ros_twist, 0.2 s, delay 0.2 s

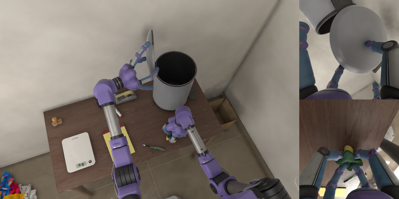R 536 -212 31, 0 14 -99, -71 70 10, 36, tips 0 -29 175, 24 0 174, -2 27 175, -21 0 173. L 772 -179 496, 8 -99 -7, 96 10 -26, 85, tips 0 78 179, 140 0 161, 0 -27 182, -140 0 161. Camera 197 173 1434, 40 -24 -89, -48 -88 2

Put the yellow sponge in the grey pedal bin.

right_twist: {linear: {x: -0.002, y: -0.003, z: 0.099}, angular: {x: 0.00, y: 0.00, z: 0.00}}
right_gripper: {position: 0.021}
right_thumb: {thumb_x: 0.000, thumb_y: -0.007, thumb_z: 0.010}
right_index: {index_x: 0.013, index_y: 0.000, index_z: 0.008}
right_middle: {middle_x: 0.000, middle_y: 0.012, middle_z: 0.011}
right_ring: {ring_x: -0.012, ring_y: 0.000, ring_z: 0.011}
left_twist: {linear: {x: 0.000, y: 0.000, z: 0.000}, angular: {x: 0.00, y: 0.00, z: 0.00}}
left_gripper: {position: 0.070}
left_thumb: {thumb_x: 0.000, thumb_y: 0.000, thumb_z: 0.000}
left_index: {index_x: 0.000, index_y: 0.000, index_z: 0.000}
left_middle: {middle_x: 0.000, middle_y: 0.000, middle_z: 0.000}
left_ring: {ring_x: 0.000, ring_y: 0.000, ring_z: 0.000}
